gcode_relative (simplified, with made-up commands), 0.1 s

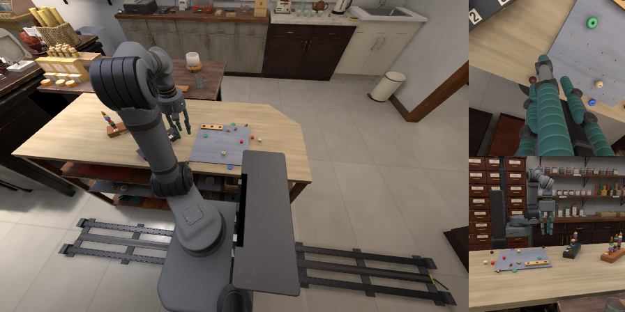R 237 -394 143, 1 -2 -100, -34 -94 1, 42. Camera -53 96 661, 6 -59 -81, -100 -10 0

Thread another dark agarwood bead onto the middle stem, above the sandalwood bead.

G91 G1 X-23.1 Y3.1 Z-4.4 A0.1 B0.0 C-1.3 S41.7
